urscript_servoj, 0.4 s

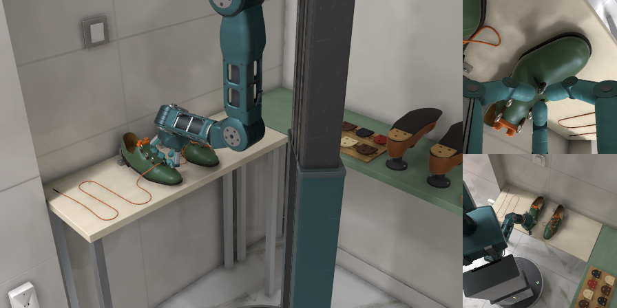R joints 41 -8 96 -47 -67 -75, 290 -288 73, 29 -31 -90, 60 80 -8, 15, tips 0 -16 136, 14 8 136, -14 8 137. Torso joints 828. Base. Camera 148 1215 934, -4 -87 -49, -100 5 -1
servoj([0.7096, -0.1476, 1.6837, -0.8229, -1.1733, -1.3013])
rq_move(229)
set_thumb([0.000, -0.016, 0.136])
set_index([0.014, 0.008, 0.136])
set_middle([-0.014, 0.008, 0.137])
set_torso([0.828])
set_base([0.000, 0.000, 0.0000])

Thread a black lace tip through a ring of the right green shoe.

servoj([0.9686, -0.0616, 1.6038, -0.4405, -1.2355, -1.3206])
set_base([0.000, 0.000, 0.0003])
